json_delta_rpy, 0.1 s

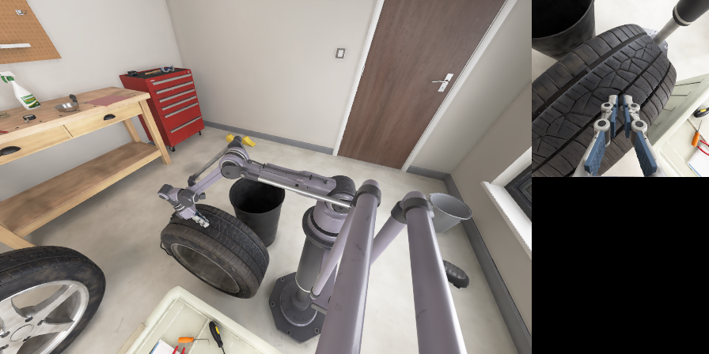R 518 72 685, -37 -22 -90, -74 66 14, 8. Camera 37 403 1396, 33 -69 -64, -90 -43 0

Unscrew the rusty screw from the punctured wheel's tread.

{"arm": {"position": {"x": -1.3, "y": 0.4, "z": -0.9}}}
